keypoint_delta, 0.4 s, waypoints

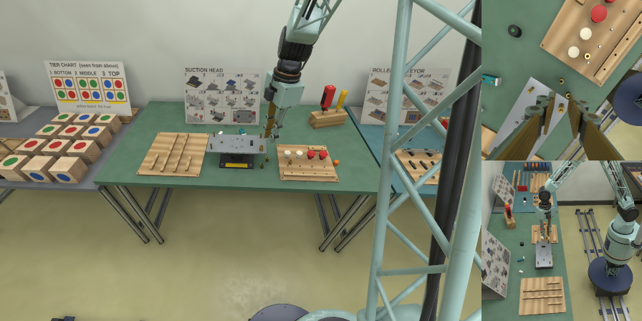R 121 518 642, -11 99 -1, 38 3 -92, 27. Camera 673, 0 72 69, 100 0 0

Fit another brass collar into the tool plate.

R530545508503500513465497497
